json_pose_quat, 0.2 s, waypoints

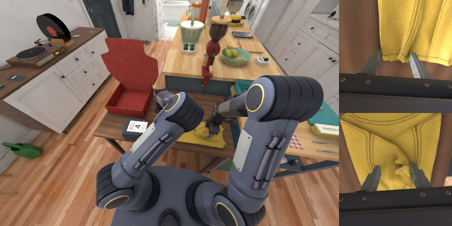R 422 -189 38, 0 0 -100, -100 1 0, 58. L 480 121 34, -1 0 -100, -100 1 1, 58. Base. Camera 47 10 688, 60 9 -80, 15 -99 0
{"right": {"position": [0.422, -0.189, 0.038], "rotation": [0.001, -0.705, 0.709, 0.000], "gripper": 0.058}, "left": {"position": [0.480, 0.121, 0.034], "rotation": [0.002, 0.704, -0.711, -0.002], "gripper": 0.058}, "base": [0.000, 0.000, 0.000]}

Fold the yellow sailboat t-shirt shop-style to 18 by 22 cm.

{"right": {"rotation": [-0.021, -0.705, 0.709, 0.022]}, "left": {"position": [0.480, 0.120, 0.037], "rotation": [0.018, 0.703, -0.710, -0.019]}}
